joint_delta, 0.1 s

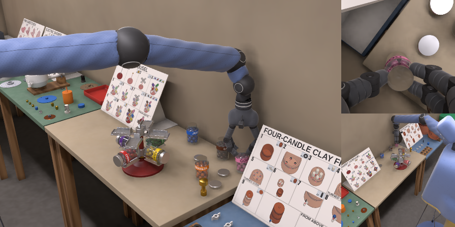R joints 94 30 -129 40 -67 29 -22, 1000 -542 91, 0 0 -100, -61 79 0, 29, tips 0 -25 176, 15 26 178, -15 26 178. Torso joints 750. Base. Camera -6 -1582 899, 50 76 -41, 82 -57 -5

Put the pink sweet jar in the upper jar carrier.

R504505503511499492504485t500526489i500474491m500478492 B500500500
